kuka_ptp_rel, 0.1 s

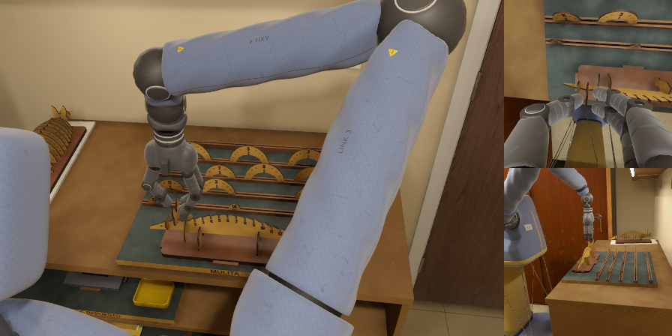R joints 125 24 -108 123 -65 24 -80, 587 5 156, 0 8 -100, 1 -100 -8, 15, tips 0 -20 176, 15 18 178, -15 18 178. Torso joints 587. Base. Camera -147 -307 905, 75 14 -65, 14 -99 -4

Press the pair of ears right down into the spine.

GRIP(16.1)
